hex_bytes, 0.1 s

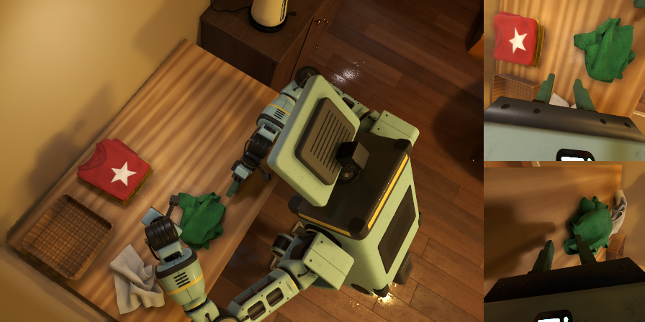R 98 1366 425, -42 68 -61, -38 -74 -56, 42. L -131 1210 281, -12 91 40, 80 32 -50, 38. Base. Camera 1412, 9 92 37, 100 -10 0

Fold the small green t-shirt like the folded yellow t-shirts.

801832883800800800977800800800800800800A88800800800
